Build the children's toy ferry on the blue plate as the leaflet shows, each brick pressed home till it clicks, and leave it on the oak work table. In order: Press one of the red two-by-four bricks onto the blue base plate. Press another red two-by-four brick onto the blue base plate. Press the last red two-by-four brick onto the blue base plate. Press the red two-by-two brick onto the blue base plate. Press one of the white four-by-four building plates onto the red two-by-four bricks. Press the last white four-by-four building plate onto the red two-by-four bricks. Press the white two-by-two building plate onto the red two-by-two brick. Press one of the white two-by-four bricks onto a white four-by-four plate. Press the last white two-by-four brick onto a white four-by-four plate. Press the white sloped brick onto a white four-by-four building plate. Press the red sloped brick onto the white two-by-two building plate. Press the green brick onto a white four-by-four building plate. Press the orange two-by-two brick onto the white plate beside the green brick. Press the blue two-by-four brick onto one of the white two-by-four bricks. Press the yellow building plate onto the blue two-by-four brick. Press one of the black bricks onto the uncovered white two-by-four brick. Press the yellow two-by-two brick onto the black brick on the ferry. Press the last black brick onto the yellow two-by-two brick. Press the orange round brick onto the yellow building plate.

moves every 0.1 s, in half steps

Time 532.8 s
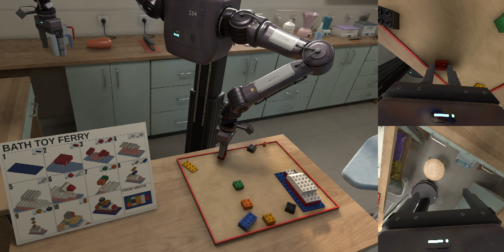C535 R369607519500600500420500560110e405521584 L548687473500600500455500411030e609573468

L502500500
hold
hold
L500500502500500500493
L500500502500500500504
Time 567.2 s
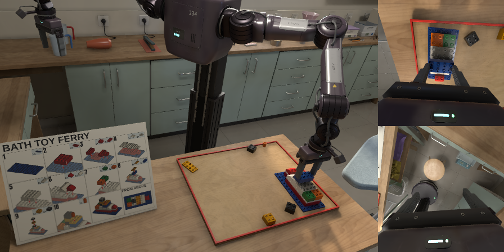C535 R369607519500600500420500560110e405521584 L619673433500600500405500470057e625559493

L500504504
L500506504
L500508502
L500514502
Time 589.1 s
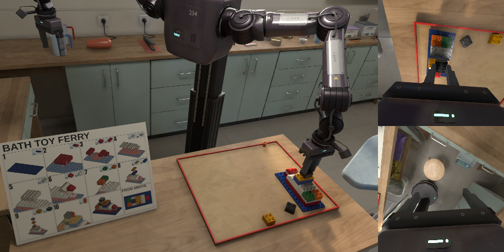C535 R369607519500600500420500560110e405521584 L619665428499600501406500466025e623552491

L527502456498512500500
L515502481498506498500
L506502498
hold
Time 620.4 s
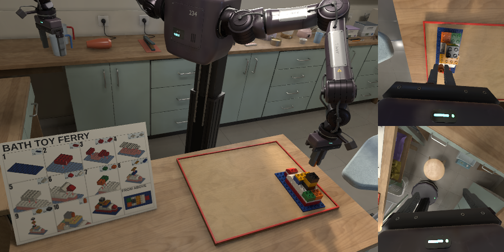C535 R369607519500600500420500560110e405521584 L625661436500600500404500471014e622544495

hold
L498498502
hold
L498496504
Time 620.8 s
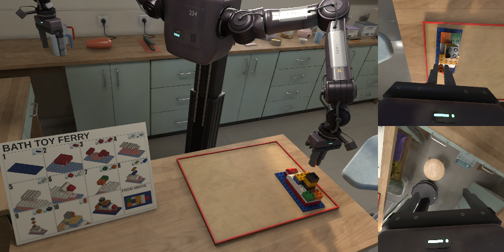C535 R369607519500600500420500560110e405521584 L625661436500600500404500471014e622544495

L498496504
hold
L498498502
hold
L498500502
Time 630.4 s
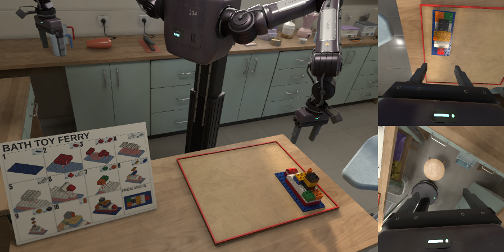C535 R369607519500600500420500560110e405521584 L614646450500600500404500471070e621533511

hold
hold
hold
hold
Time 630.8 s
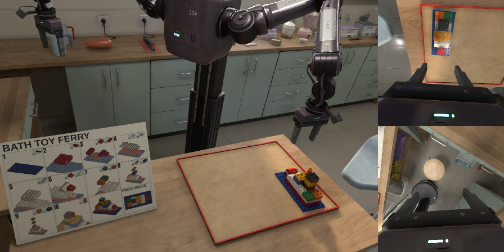C535 R369607519500600500420500560110e405521584 L614646450500600500404500471070e621533511

done
